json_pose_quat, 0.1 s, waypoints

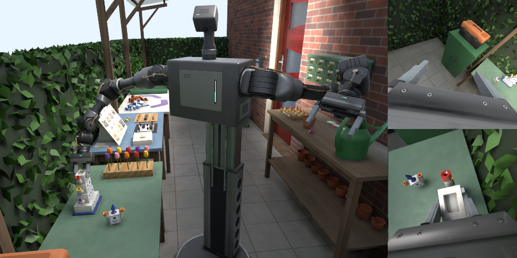R 410 -571 195, 47 35 -81, 60 -80 0, 46. L 251 524 618, 81 -23 -54, -21 -97 10, 110. Base. Camera 1070 569 890, -79 -51 -35, -54 84 -2
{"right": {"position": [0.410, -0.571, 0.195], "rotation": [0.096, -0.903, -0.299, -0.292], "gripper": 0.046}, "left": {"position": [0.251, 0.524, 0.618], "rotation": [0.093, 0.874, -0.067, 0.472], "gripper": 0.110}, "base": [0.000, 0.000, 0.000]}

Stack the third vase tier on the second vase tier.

{"right": {"position": [0.410, -0.571, 0.194], "rotation": [0.094, -0.906, -0.292, -0.293], "gripper": 0.070}, "left": {"position": [0.251, 0.523, 0.618]}, "base": [0.000, 0.000, -0.001]}
